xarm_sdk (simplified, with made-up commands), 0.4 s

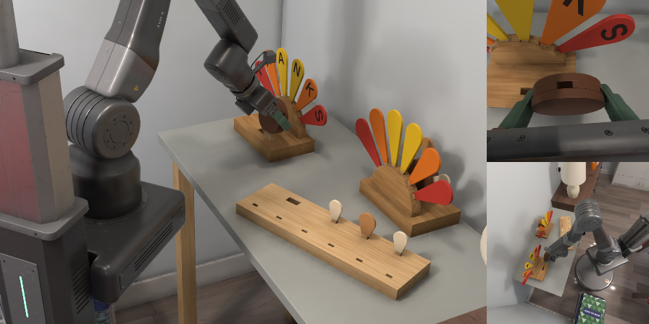R 517 -186 120, 52 -34 -78, -54 -84 1, 85. Base. Camera -984 -744 934, 79 34 -51, 40 -92 1
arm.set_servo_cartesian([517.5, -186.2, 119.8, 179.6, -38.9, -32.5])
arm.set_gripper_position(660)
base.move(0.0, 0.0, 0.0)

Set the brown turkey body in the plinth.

arm.set_servo_cartesian([582.3, -138.3, 105.1, 179.3, -47.2, -37.7])
arm.set_gripper_position(584)
